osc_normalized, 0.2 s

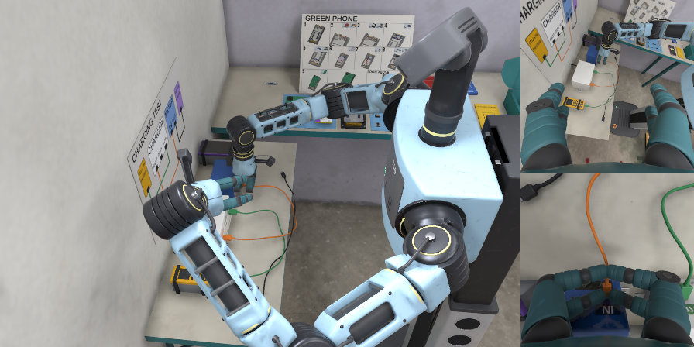R 491 -266 45, 0 0 -100, 0 100 0, 0, tips 19 -5 107, 19 5 107, -19 9 109, -19 -10 109. L 474 132 427, -3 -75 -66, -96 -15 22, 112, tips 19 66 131, 19 -66 131, -19 -66 131, -19 66 131. Base. Camera 277 731 1077, 12 -71 -69, -99 -12 -5

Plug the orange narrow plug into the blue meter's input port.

[0.025, 0.001, -0.002, 0.000, 0.000, 0.000, 1.00, 0.000, 0.013, -0.013, 0.000, -0.019, -0.025, 0.000, -0.019, -0.031, 0.000, 0.019, -0.031, -0.002, 0.001, 0.000, 0.000, 0.000, 0.000, -1.00, 0.000, 0.000, 0.000, 0.000, 0.000, 0.000, 0.000, 0.000, 0.000, 0.000, 0.000, 0.000, 0.000, 0.000, 0.000]
